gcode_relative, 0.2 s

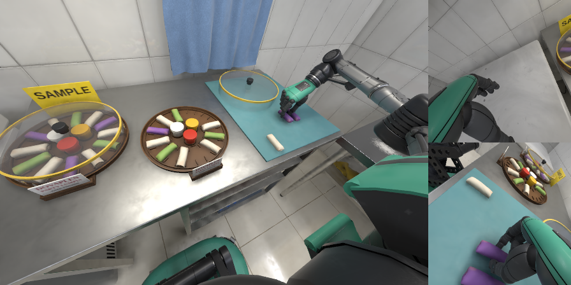R 458 -549 28, 0 0 -100, 5 100 0, 9, tips 15 30 124, 16 64 125, 7 44 65, -10 41 57, -21 40 52. L 338 479 299, 0 0 -100, -94 -33 0, 96, tips 15 12 123, 21 -106 124, 4 -106 125, -13 -107 122, -28 -104 102. Base. Head -26 38. Camera 181 -38 387, 53 -34 -77, -43 -90 11

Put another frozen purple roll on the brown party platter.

T1 G91 G1 X3.6 Y10.5 Z25.0 A0.1 B0.0 C-1.5 S0.0
T1 M100 (thumb) 0.9 -0.4 0.3
T1 M100 (middle) 0.0 1.0 -0.7
T1 M100 (ring) -0.9 0.8 -0.6
